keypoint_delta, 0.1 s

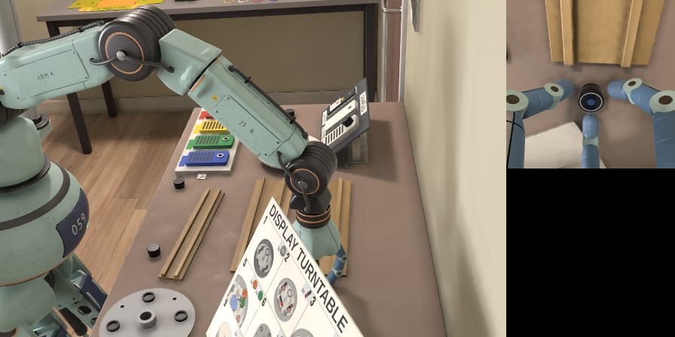R 44 783 838, 0 100 0, 80 0 -60, 40, tips 0 -29 147, 24 14 146, -24 14 146. Base. Camera 803, -5 53 85, 100 10 0

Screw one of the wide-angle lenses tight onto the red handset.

R500500500506500495493500505t500506500i495497500m505497500
